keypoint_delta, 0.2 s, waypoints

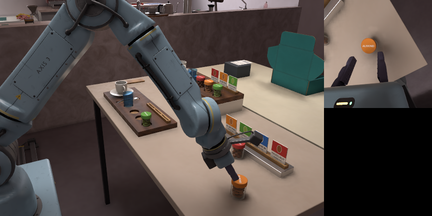R 180 450 570, 50 86 3, 6 0 -100, 54. Base. Camera 542, 0 42 91, 100 0 0

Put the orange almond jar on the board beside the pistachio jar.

R509514501500499500500499500 B500500500
